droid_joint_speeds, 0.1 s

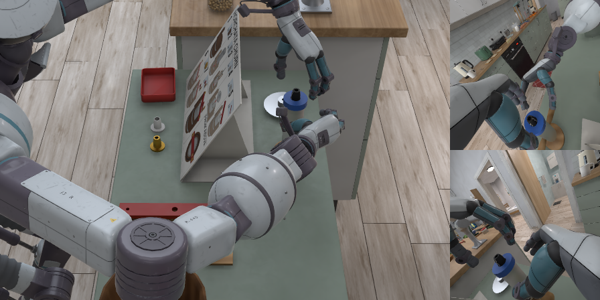R joints -48 136 72 99 129 -11 33, 815 26 932, -18 85 -49, 98 21 0, 82, tips 21 7 153, 30 109 155, 6 110 154. L joints 126 44 -76 99 88 -68 8, 800 85 1006, 0 -1 -100, -67 74 0, 85, tips 22 -6 153, 30 -111 154, 6 -111 154. Torso joints 293. Base. Camera 535 -1176 2013, 5 72 -70, 100 -7 0

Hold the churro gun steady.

[0.08, 0.10, -0.18, 0.06, -0.05, 0.19, 0.12, 0.37, 0.000, 0.010, 0.000, 0.000, -0.020, 0.000, 0.000, -0.020, 0.000, -0.18, -0.15, 0.25, -0.43, 0.76, -0.24, -1.59, 0.35, 0.000, -0.010, 0.000, 0.000, 0.010, 0.000, 0.000, 0.020, 0.000, 0.000, 0.000, 0.000, 0.00]
